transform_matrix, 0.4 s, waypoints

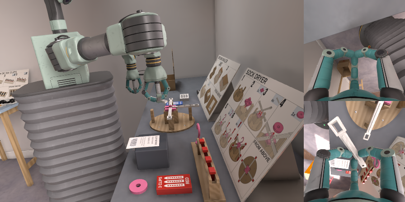R 358 -248 170, -1 -1 -100, 78 -62 0, 16, tips 0 -15 132, 17 9 132, -13 7 131. L 347 179 108, 0 0 -100, -16 -99 0, 0, tips 0 8 133, 7 -4 133, -7 -3 134. Base. Camera 138 -1005 431, 24 92 -31, 95 -29 -12
right matrix: 0.624 0.781 -0.011 0.358 0.781 -0.624 -0.014 -0.248 -0.018 0.000 -1.000 0.170; gripper: 0.016; thumb: 0.000 -0.015 0.132; index: 0.017 0.009 0.132; middle: -0.013 0.007 0.131
left matrix: 0.987 -0.159 0.001 0.347 -0.159 -0.987 -0.003 0.179 0.002 0.003 -1.000 0.108; gripper: 0.000; thumb: 0.000 0.008 0.133; index: 0.007 -0.004 0.133; middle: -0.007 -0.003 0.134
base: 0.000 0.000 0.000

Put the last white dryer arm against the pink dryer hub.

right matrix: 0.041 0.999 -0.006 0.393 0.999 -0.041 -0.012 -0.137 -0.012 -0.006 -1.000 0.119; gripper: 0.001; thumb: 0.000 -0.012 0.131; index: 0.012 0.005 0.128; middle: -0.010 0.006 0.130
left matrix: 0.987 -0.159 0.002 0.347 -0.159 -0.987 -0.004 0.180 0.002 0.004 -1.000 0.108; thumb: 0.000 0.005 0.131; index: 0.002 -0.001 0.130; middle: -0.002 -0.002 0.131
